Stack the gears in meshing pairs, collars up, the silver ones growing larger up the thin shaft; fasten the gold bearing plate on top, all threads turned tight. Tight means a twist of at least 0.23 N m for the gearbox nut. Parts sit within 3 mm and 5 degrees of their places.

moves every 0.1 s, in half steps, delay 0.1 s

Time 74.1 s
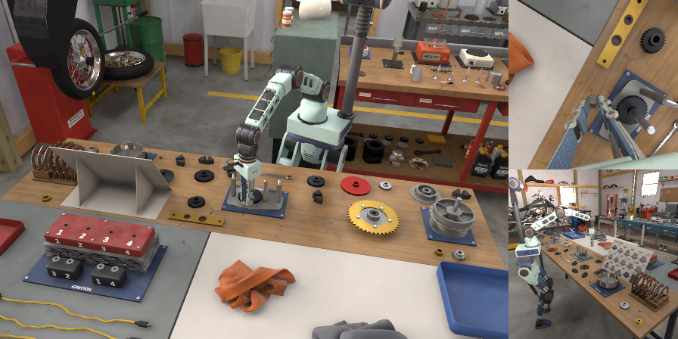C535 R500738551499600500441500580024e539646628

R538438563503488499500e522418557
R544458572503488499500e529420562
R549474579501490498500
R549490582501492498500
R548504581501492498500
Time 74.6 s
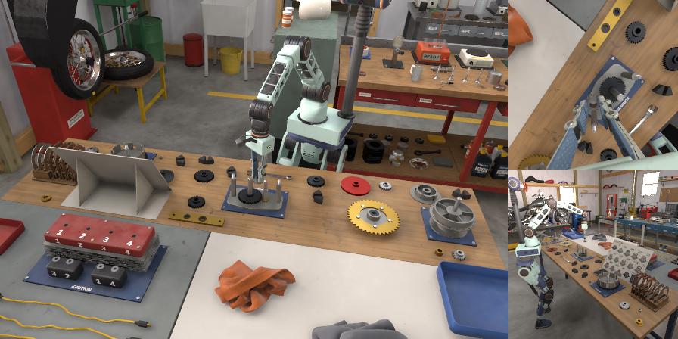C535 R513727571499600500433500574024e547624645

R540516564
R524528540503498499500
R511528517
R502516504
hold
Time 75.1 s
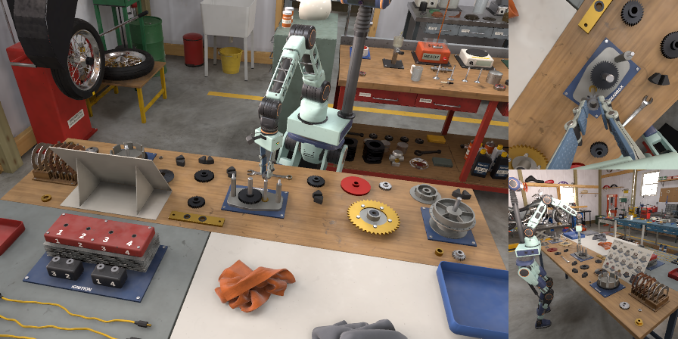C535 R519733580500600501431499572024e550619650

R500498500
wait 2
R500502500500498500500
R499506502500492500500
R499510502498492499500
R500510500
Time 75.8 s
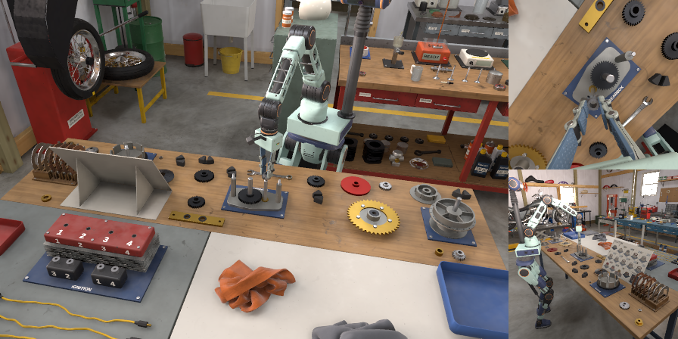C535 R518733580500600501429499570024e550620650

R500510500
R500510500
R500510500
R500510500
R500508500
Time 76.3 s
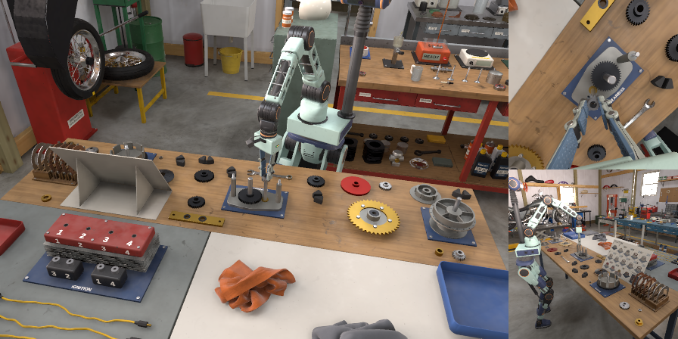C535 R518736580500600500428500569024e549620650

hold
hold
hold
R500524500
R500550500
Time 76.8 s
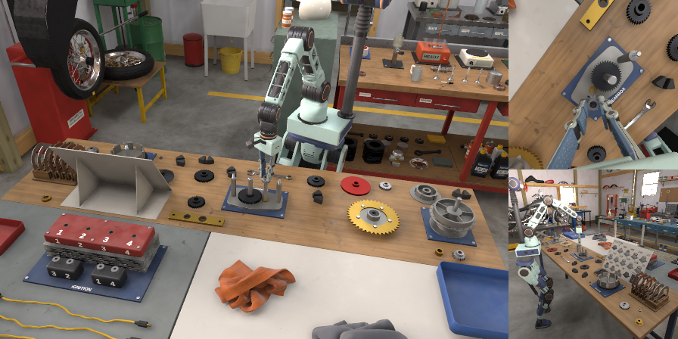C535 R518738580500600500428500569024e548621649

R500564500
R500560500
R502560501
R500556500
R500538500
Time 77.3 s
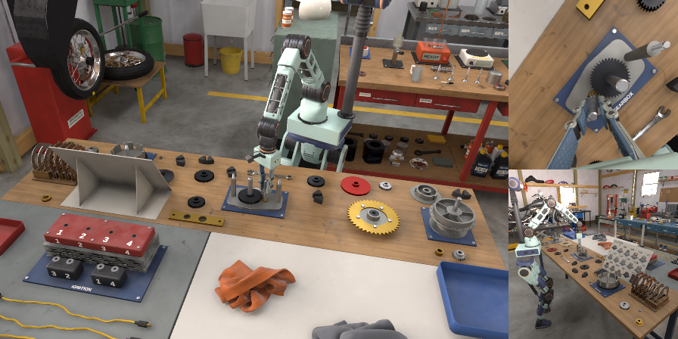C535 R518755581500600500428500570024e545626643

R500520500
R500514500
R500518500
R500512500
hold
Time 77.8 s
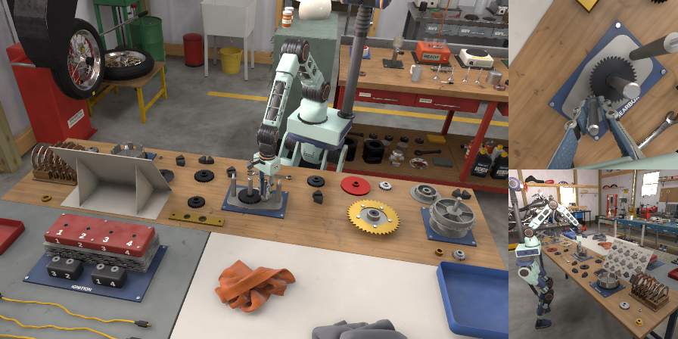C535 R518761580500600500428500570024e543630639

hold
R500500500
R500500500500500500515
R500500500
hold
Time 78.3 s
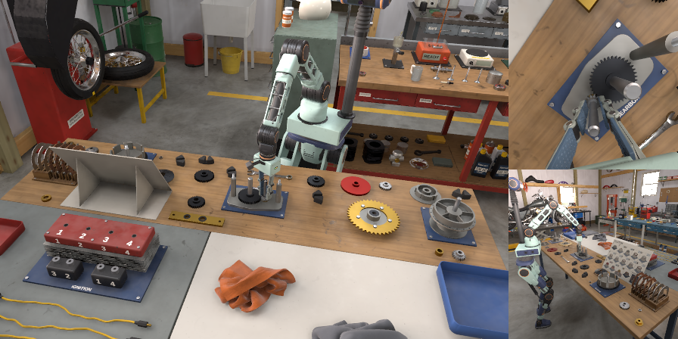C535 R518761580500600500428500570031e543630640

hold
hold
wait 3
R500478500
R500454500
R500428500
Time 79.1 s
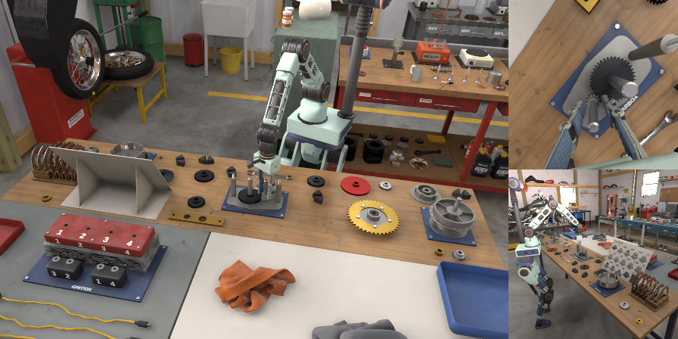C535 R518756580500600500428500569039e544628642

R500412500
R497402501
R490406508502500501511
R462432525
R433464545501500498500
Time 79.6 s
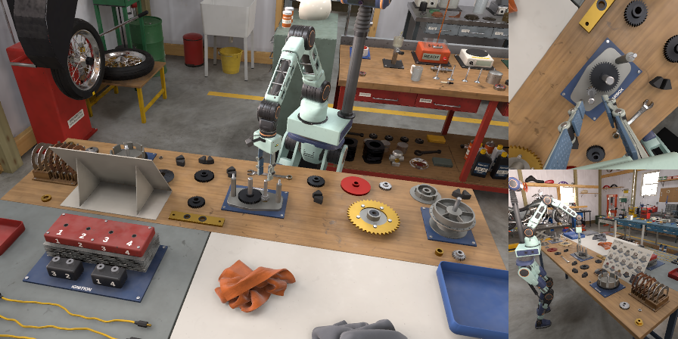C535 R517734582499600500428500569046e549620650

R415486554
R414494556
R416500555
R415502557
R415502557e461510523
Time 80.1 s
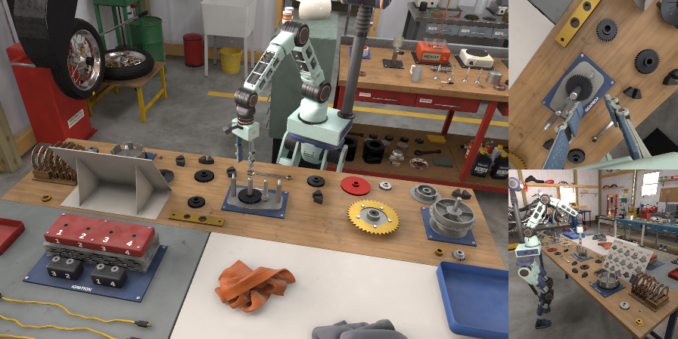C535 R494731597500600500428500569050e543619657

R414500556
R414504556
R416510555
R417516554
R417524554
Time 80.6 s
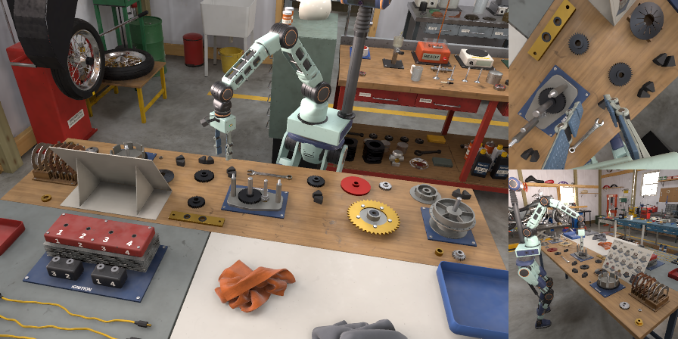C535 R471732612500600500428500569050e532622663

R421536551
R429550547
R442566538
R458578528
R480570513
